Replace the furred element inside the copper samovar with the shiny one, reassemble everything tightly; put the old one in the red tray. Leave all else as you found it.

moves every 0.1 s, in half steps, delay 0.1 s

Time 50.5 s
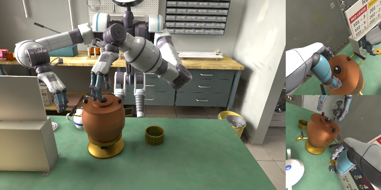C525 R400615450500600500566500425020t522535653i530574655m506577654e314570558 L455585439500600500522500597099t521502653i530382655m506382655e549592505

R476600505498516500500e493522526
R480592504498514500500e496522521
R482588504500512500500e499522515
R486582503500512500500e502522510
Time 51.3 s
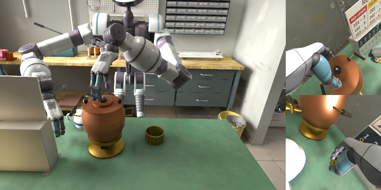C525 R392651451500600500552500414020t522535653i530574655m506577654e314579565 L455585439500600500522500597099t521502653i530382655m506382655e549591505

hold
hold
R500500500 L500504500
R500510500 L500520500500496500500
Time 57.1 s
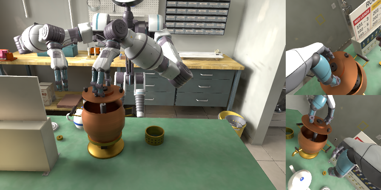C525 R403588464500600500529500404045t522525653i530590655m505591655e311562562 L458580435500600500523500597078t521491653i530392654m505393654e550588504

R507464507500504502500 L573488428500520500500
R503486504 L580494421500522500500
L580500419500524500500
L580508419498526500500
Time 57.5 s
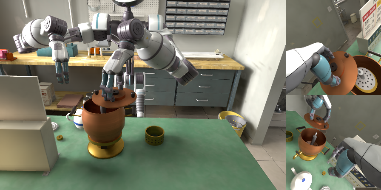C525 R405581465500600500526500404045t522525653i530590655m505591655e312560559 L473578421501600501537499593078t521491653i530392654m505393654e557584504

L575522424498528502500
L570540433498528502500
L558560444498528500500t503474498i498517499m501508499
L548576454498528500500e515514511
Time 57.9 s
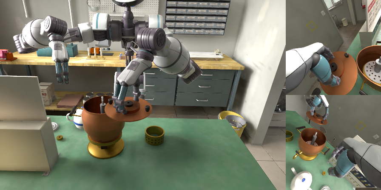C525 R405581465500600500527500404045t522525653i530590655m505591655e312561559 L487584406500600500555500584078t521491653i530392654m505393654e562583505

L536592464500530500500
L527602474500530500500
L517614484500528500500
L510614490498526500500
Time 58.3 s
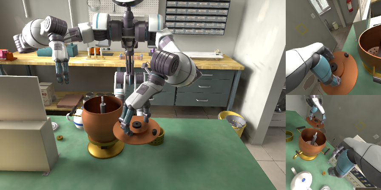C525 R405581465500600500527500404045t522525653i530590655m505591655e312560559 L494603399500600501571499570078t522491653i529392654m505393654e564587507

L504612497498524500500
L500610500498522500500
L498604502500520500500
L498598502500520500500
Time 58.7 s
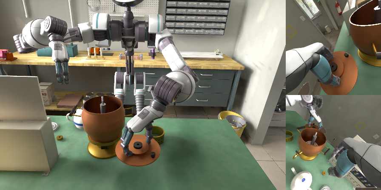C525 R405581465500600500527500404045t522525653i530590655m505591655e312560559 L496627398500600500582500557078t522491653i529392654m505393654e561595510

L500590500500518500500
L500584502500514500500
L500568502500508500500t501474498e488514502
L498548500500506500500e493508504
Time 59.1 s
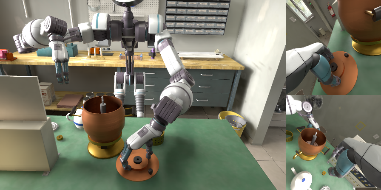C525 R405581465500600500527500404045t522525653i530590655m505591655e312560559 L495645398500600500588500547078t522491653i529392654m505393654e557601512

L500528500
hold
L500500502
hold
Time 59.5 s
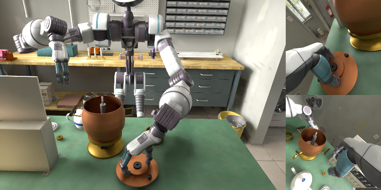C525 R405581465500600500527500404045t522525653i530590655m505591655e312560559 L495651398500600500589500546078t522491653i529392654m505393654e555602512

hold
hold
L500506500498500500500
L500516500
L500518502t500474498
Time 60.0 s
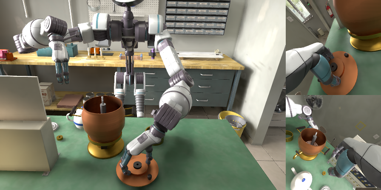C525 R405581465500600500527500404045t522525653i530590655m505591655e312560559 L495651398500600500589500546078t522491653i529392654m505393654e555602512

L500510500
L500502500
hold
hold
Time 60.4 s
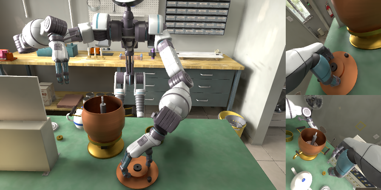C525 R405581465500600500527500404045t522525653i530590655m505591655e312560559 L495654398500600500589500546078t521491653i529392654m505393654e555604513

hold
Rt500504500i500495500m500496500 L500502500t501487500i500509500m501504500
Rt500505500i500494500m500495500 L500500500t500499500i500500501m500501500
Rt500505500i500494500m500495500 Lt500501500i500499500m500499500
Rt500504500m500496500
Rt500505499i499495499m501498499 Lt500501500i500499500m500499500
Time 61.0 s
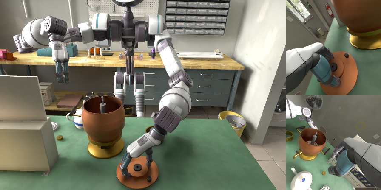C525 R405581465500600500527500404035t522530653i530585655m505586655e312560559 L495654398500600500589500546081t521493653i530391655m505392654e555604513

Rt499500500i500499500m500499500 Lm500499500
Rt500501500i500499500m500499500 Lt500504500i500495500m500494500
Rt500508498i500495498m500497499 Lt500508500i500493500m500490500
Rt500501500i500501500m500499500 Li500493500m501488500
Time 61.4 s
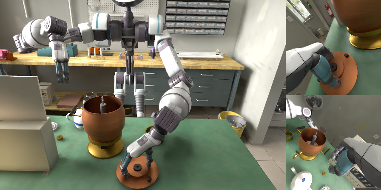C525 R405581465500600500527500404030t521532653i530582655m506584654e312561559 L495654398500600500589500546085t521495653i530389655m505390654e555604513

Lt501504500m501491500
Li500499500m501494500
hold
Lm500499500
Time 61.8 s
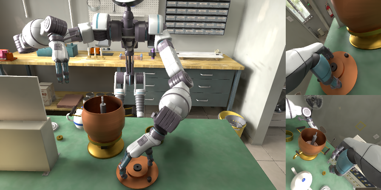C525 R405581465500600500527500404028t521534653i530583655m506583654e312560559 L495654398500600500589500546101t521502653i530382655m506378654e555604513

Rt500499500 Lm500501500
Lm500503501
Lm500504501
R504500497500496500500 L500490500m500504500
R509502492500490498500 L500474500m500504500
R518504486500482498500 L500448500500502500500
R527506482500474500500 L498424502500506500500m500501500
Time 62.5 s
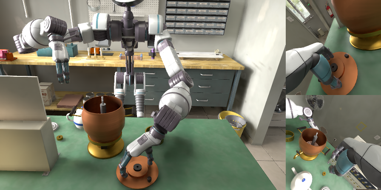C525 R406581464500600500529500404030t521533653i530583655m506583654e312561558 L495652398500600499589500546100t521502653i530382655m506381655e555603513

R535508479500466500500 L497410507500514500500
R534510475500464500500 L496404511500520500500
R536512475500462500500 L495400513500524500500
R534512477500464500500 L493396514502526500500
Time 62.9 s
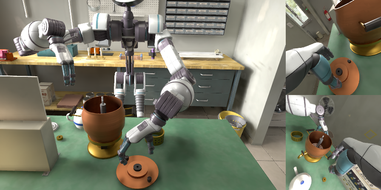C525 R412583460500600500549500413030t521533653i530583655m506583654e316564553 L495635399500600499592501538099t521502653i530382655m506383655e557597510

R536510476500464500500e524510465 L491394514502528500500e494438471
R534510475500464500500e524508465 L491394516502528500500
R536510474500462500500 L490394520502530500500
R536512476500462498500 L487394527502532500500
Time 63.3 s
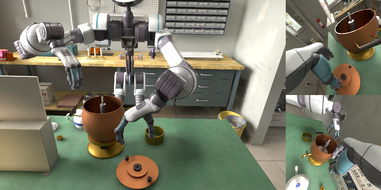C525 R419585455500600500570500429030t521533653i530583655m506583654e321566545 L493614402500600498598500520099t521502653i530382655m506383655e557586505

R536512474500462498500 L482400534502534500500
R534514475500464500500 L476410546502536500500
R536516476500464500500 L471430559502534500500
R534518477498466500500 L469454567502530500500
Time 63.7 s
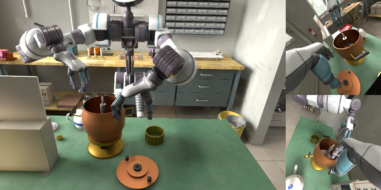C525 R426588450500600500587500450030t521533653i530583655m506583654e328569537 L490594409500600499600500497099t521502653i530382655m506383655e555577501

R529520480500472500500 L466480574504526499500
R522518485500480500500 L463500579504526501500e508526511
R513514491500488500500 L465512570502522502500
L478522551502516502500
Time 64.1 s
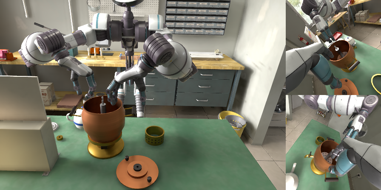C525 R432592446500600500595500469030t521533653i530583655m506583654e335572530 L483588424500600499597499478099t521502653i530382655m506382655e555579502

L487520527
L494514511
hold
hold
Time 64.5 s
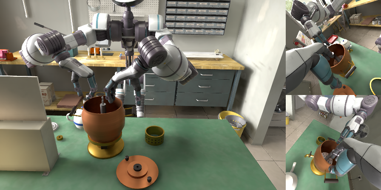C525 R433592446500600500596500471030t521533653i530583655m506583654e336573529 L480591431500600499596500471099t521502653i530382655m506382655e556583504

hold
Le510488498
Le526468497
Le538450496
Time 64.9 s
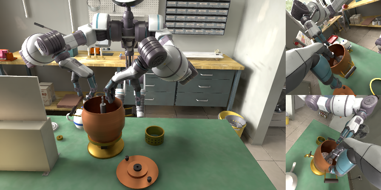C525 R433593446500600500596500470030t521533653i530583655m506583654e336573529 L480591431500600500596500471099t521502653i530382655m506382655e557583504

L502500500500500500500e542444498
L500502500e548432496
L504496497500500500500e546426497
Le533442500
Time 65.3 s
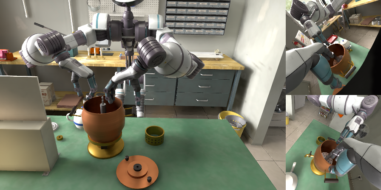C525 R432593445500600500596500470030t521533653i530583655m506583654e336573529 L480591431501600500596499471099t521502653i530382655m506382655e565572503

Le531440500
L500498500e527438503
Le523438502
Le519436502
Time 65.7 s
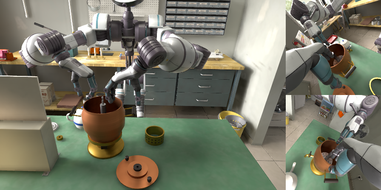C525 R433592446500600500596500470030t521533653i530583655m506583654e336573529 L480591431500600500596500470099t521502653i530382655m506382655e571560503

Le515438503
Le511436502
Le507450503
L502502500
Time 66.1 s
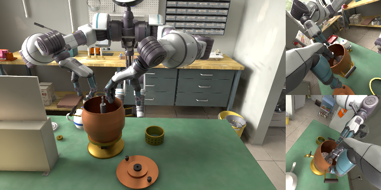C525 R433592446500600500596500470030t521533653i530583655m506583654e336573529 L480591431500600500596500470099t521502653i530382655m506382655e574547503

hold
hold
hold
hold
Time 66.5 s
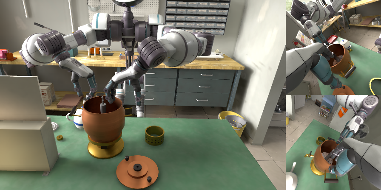C525 R433593446500600500596500470030t521533653i530583655m506583654e336573529 L480591431500600500596500470099t521502653i530382655m506382655e574544504

Lt500497500i500503500m500503500
Lt500493500i500506500m500507500
Lt500490500i500509500m500510500
Lt500489500i500510500m499511500
Lt500489500i500511500m499511500
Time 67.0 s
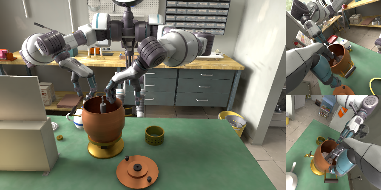C525 R433592446500600500596500470030t521533653i530583655m506583654e336573529 L480591431500600500596500470086t522495653i530388655m506389655e574544504

Lt500490500i500511500m500511500
Lt500490500i500511500m500511500
Lt500491500i500511500m500511500
Lt500491500i500511500m500511500
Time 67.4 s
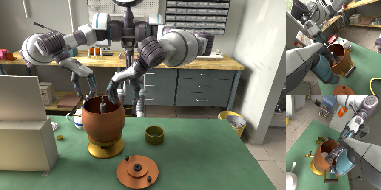C525 R433592446500600500596500470030t521533653i530583655m506583654e336573529 L480591431500600500596500470059t522482653i530402655m506403655e574544504

Lt500491500i500511500m500505500
Lt500490500i500506500m500505500
Lt500501500i500501500m500501500
Lt500496499i500505499m500505499
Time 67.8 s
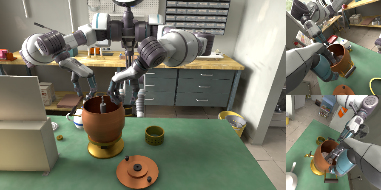C525 R433592446500600500596500470030t521533653i530583655m506583654e336573529 L480591431500600500596500470037t522471653i530415655m506413655e574544504

Lt500499500i500502500m500502500
Lt500498500i500502500m500501500
Lt500490498i500506498m500503499
R500510498500496500500 L493504504500498500500t500499500i500499500m500501500
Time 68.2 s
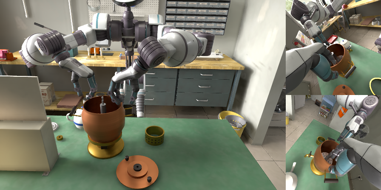C525 R433592446500600500596500470030t521533653i530583655m506583654e336573529 L480591431500600500596500470032t522469653i530417655m506416654e574544504

R499526494500492500500 L482510510500494500500t500497500i500501500m500501500
R496540493500492500500 L476520515500492500500t500503501i500496501m500499501
R497542495500494500500 L478532513500494500500
R500536498 L485536509500496500500
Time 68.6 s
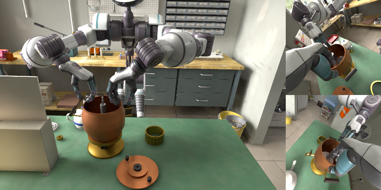C525 R432597445500600500597500474030t521533653i530583655m506583654e337575529 L477593432500600500596500474027t522466653i530419654m506417654e574545504

R502528500 L493532505e502510502
R500516500 L500524500
R500508500 L502520500
L500514500
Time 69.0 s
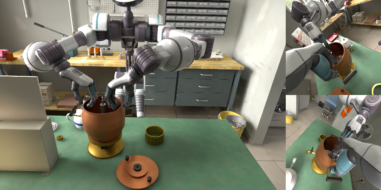C525 R432603444500600500597500476030t521533653i530583655m506583654e337577530 L475600433500600500597500475030t522467653i530417654m506417655e575547504

L500506500
hold
hold
hold
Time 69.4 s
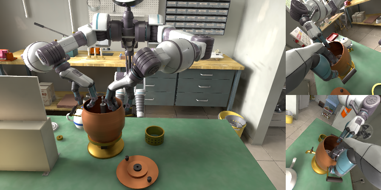C525 R432603444500600500597500476030t521533653i530583655m506583654e337577530 L475601433500600500597500475030t522467653i530417654m506417655e575548504

Rt500503500i500496500m500497500 Lt500496500i500503500m500504500
Rt500504500i500495500m500495500 Lt500495500i500504500m500506500
Rt500504500i500494500m500495500 Lt500495500i500505500m500506500
Rt500504500i500494500m500495500 Lt500496500i500505500m500506500
Rt500503500i500494500m500495500 Lt500496500i500505500m500506500
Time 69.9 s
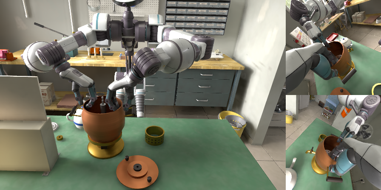C525 R432603444500600500597500476021t521537653i530577655m506578654e337577530 L475601433500600500597500475019t522462653i530421655m506423655e575548504

Rt500503500i500494500m500495500 Lt499496500i500505500m500506500
Rt500503500i500494500m500495500 Lt499496500i500505500m500506500
Rt500504500i500494500m500495500 Lt500496500i500505500m500501499
Rt500504500i500499499m500500499 Lt500496500i500505500m500500499
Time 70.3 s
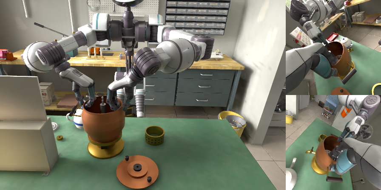C525 R432603444500600500597500476011t522540653i530571655m506573655e337577530 L475601434500600500597500475009t521457653i530428655m506428656e575548504

Rt500504500m500501499 Lt500495500i500505500
Rt500504500i500500499 Lt500495500i500500499
Rt500504500 Lt500495500i500500499
Rt500504500i500499500 Lt500499500i500503499
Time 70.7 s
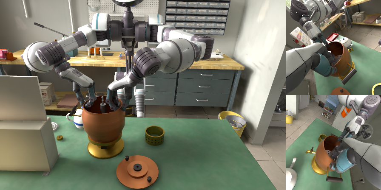C525 R432603444500600500597500476007t522545653i530571655m506574654e337577530 L475601434500600500597500475003t522452653i530429655m506428655e575548504

Rt500504500i500499500 Lt501491496i500511497m500504498
Rt499504500 Lt502481492i499518494m501508497
Rt500499500i500498499 Lt503474488i499521491m501510495
Rt500505498i499494498m500497499 Lm501509496
Rt502515494i499487496m501494498
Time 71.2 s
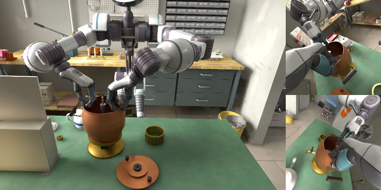C525 R432603444500600500597500476003t521550653i530572655m506574654e337577530 L475602434500600500597500475000t522450652i529432655m506430654e575549504

Rt503525489i499481492m501491496
Rt503524489i499481492m501491496
hold
Rt503523490
Ri501481492
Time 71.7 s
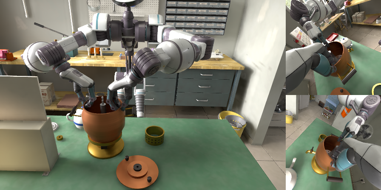C525 R432603444500600500597500476000t521553651i528569654m506572654e337578530 L475602433500600500597500475000t522449652i529432654m507430654e575549504

R500496502 L500498500
L500496500
R498492500 L500492500
R498484500e497486496 L500484500
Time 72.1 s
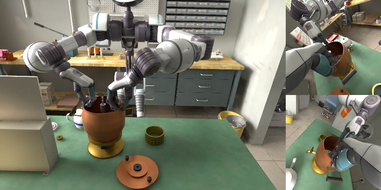C525 R432603444500600500597500475000t522553652i531569654m506572654e337577530 L475601433500600500597500475000t522449652i529432654m507430654e575549504

R500470500 L502472502
R500450502 L502452502
R500426502 L502426502e500460500
R498410502 L500408500e496448499
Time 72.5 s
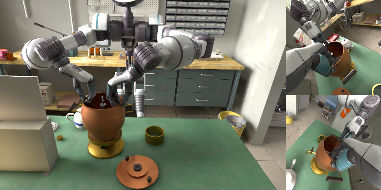C525 R432596444500600500597500475000t522553652i531569654m507572654e337575529 L475595433500600500597500475000t522449652i529432654m507430654e575547504

R498402502 L500402500e494448499
R498404502 L500404500e492452500
R500404500 L502404500e492452502
R500402500 L502402500e490452502
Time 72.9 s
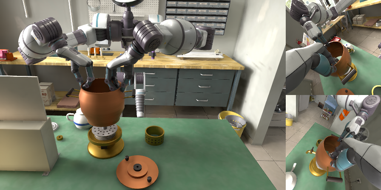C525 R432578444500600500597500475000t522553652i531569654m507572654e338567525 L475576433500600500597500475000t522449652i529432654m507430654e574537504

R498402502 L500402500e486452501
R498404502 L500404502e484452499
R498408502 L500406502e484454501
R502418502 L504416501e489458504
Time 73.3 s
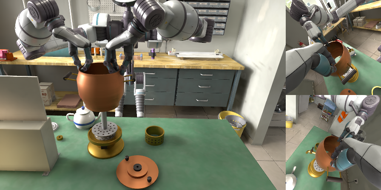C525 R432559444500600500597500475000t522553652i531569654m507572654e341558521 L475557433500600500597500475000t522449652i529432654m507430654e571528504

R508434500 L512434500500498500500
R528454496500496500500 L533454500500496498500
R556468493500494500500 L559468500500494498500
R582482490500492502500 L587480499500492500500e554494526
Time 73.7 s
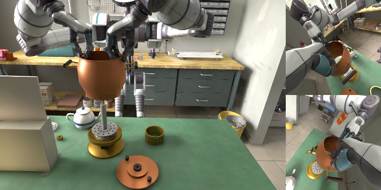C525 R436547444501600500597499477000t522553652i531569654m507572654e345552517 L479545434500600500597500477000t522449652i529432654m507430654e571521504

R602496488500490502500e565486456 L606496499500490500500i500521492m500507497e568502533
R608514489500488500500e567494458 L613514502500490500500e575512538
R606530487500488500500 L611530502500490500500e575520540
R599546486500488500500 L604546502500488500500e573530538
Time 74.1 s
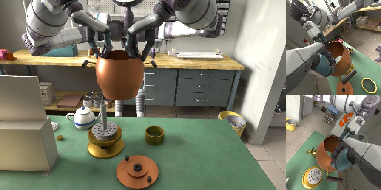C525 R455547441500600500599500483000t522553652i531569655m507572654e357549508 L499546434500600500599500483000t522449652i530432655m506430654e583522511

R595554485500490500500 L600552500500488498500e569530541
R593560485500490498500 L598558503502490498500e563532540
R593562487500488498500 L596560503502490500500e559530541
R593566487498488498500 L596564503500490500500e558530544
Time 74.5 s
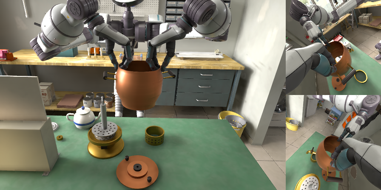C525 R475558438500600501600500491000t522553652i531569655m507572654e371553502 L518557434500600500600500491000t522449652i530432655m506430654e597528519

R591568486498490500500t504523490 L594568502500490498500
R589570486500490500500 L592570502500490498500
R587572487500488500500 L590570502500490498500
R589572486500488500500 L590570502500490500500e543530542
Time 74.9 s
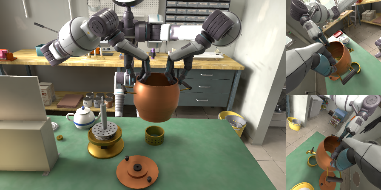C525 R493572435500600501600500498000t523553652i531569655m507572654e385559497 L537571434500600500600500498000t522449652i530432655m506430654e608535527

R589570486498488498500 L592568502500488500500e541524543
R589570488498490498500 L593568504500488498500e536526540
R589572488500490500500 L591570504500490498500e532528536
R589570486500490500500 L590568502500490498500e527526533
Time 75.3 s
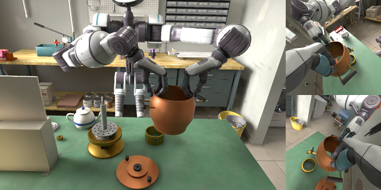C525 R511586433500600500600500506000t523553652i531569655m507572654e400564494 L555585435500600500600500506000t522450652i530432655m506430654e616541535

R589572486498490500500 L590572502500490500500e525526532
R587572487498490500500 L588572501500490500500e522526530
R585572487498490500500 L584570502500490498500e520524527
R579572488500490498500e589510505 L578570503500492498500e515524522
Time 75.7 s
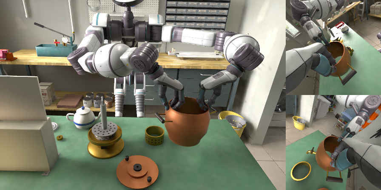C525 R529601430500600501599500513000t523553652i531569655m507572654e419567494 L573599435499600500599501513000t522450652i530432655m506430654e621546541

R571572490500492498500e576492505 L570570502500492498500t503476490i499521490e512524518
R554564493498494500500e558480505 L553564502500494498500e507520513
R534554495498496500500e535482503 L533554504500496498500
R516532497e516488501 L517532503
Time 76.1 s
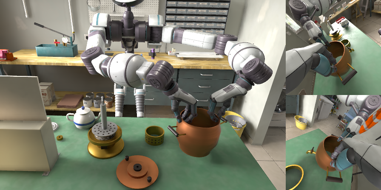C525 R542615428499600501598500518000t523553652i531569655m507572654e435567494 L586613435500600500598500518000t523450653i533433655m506430654e623552545

hold
R498504500
hold
R498500500 L500498502
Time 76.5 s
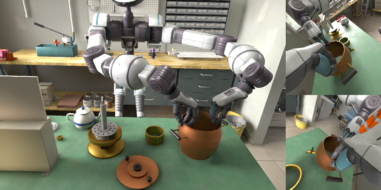C525 R543618428500600500598500519000t523553652i531569655m507572654e437566495 L587616435500600500598500519000t523450653i533433655m506430654e623553545

R498506500 L500506502
R498518498e496494499 L500516500
R498526498e496492499 L498520500
R495520495502500498500e498492498 L498516498502500498500
